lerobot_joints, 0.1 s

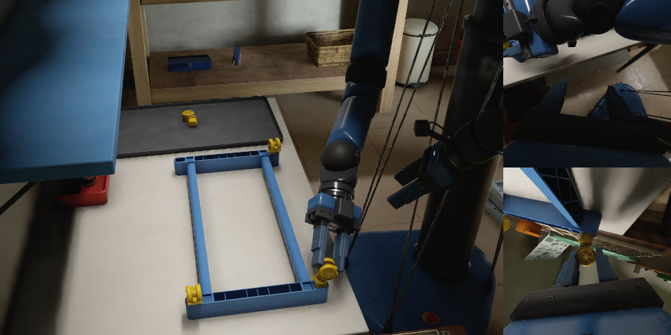R joints -39 23 67 13 -28 -45, 603 235 83, 62 64 -45, -78 45 -45, 32. L joints 23 -14 134 41 -105 119, 387 191 136, 37 -53 -76, -82 -57 0, 71. Torso joints 638. Base. Camera 1122 781 801, -45 -69 -56, -84 55 0
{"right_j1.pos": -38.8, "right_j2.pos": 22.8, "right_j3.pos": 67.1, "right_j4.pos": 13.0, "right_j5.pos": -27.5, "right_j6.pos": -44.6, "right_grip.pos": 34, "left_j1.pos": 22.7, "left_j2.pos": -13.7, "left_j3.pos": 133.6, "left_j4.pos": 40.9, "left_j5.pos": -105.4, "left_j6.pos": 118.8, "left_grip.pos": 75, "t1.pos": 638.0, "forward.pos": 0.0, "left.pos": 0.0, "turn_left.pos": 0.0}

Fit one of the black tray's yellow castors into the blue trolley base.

{"right_j1.pos": -38.8, "right_j2.pos": 23.2, "right_j3.pos": 64.8, "right_j4.pos": 14.0, "right_j5.pos": -25.8, "right_j6.pos": -45.6, "right_grip.pos": 0, "left_j1.pos": 22.7, "left_j2.pos": -13.5, "left_j3.pos": 133.4, "left_j4.pos": 40.9, "left_j5.pos": -105.4, "left_j6.pos": 118.8, "left_grip.pos": 75, "t1.pos": 637.8, "forward.pos": 0.0, "left.pos": 0.0, "turn_left.pos": 0.0}
